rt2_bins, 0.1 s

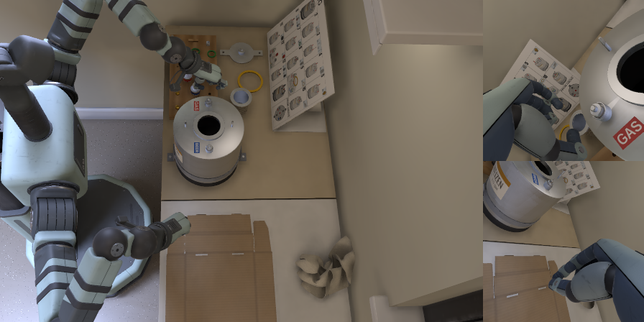R 360 -265 1048, 0 0 -100, 83 56 0, 0, tips 13 37 104, 14 46 105, 5 37 57, -8 35 50. L 501 161 1022, 3 1 -100, -99 11 -3, 20, tips 14 -17 90, 14 -63 91, 5 -36 63, -8 -34 55. Base. Camera 372 -599 2264, 14 38 -91, 99 -14 9

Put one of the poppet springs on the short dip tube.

0 128 128 128 128 128 128 254 128 128 128 128 128 128 128 128 128 128 128 128 130 144 120 128 128 127 199 128 128 128 128 130 128 128 128 128 128 128 128 128 128 128
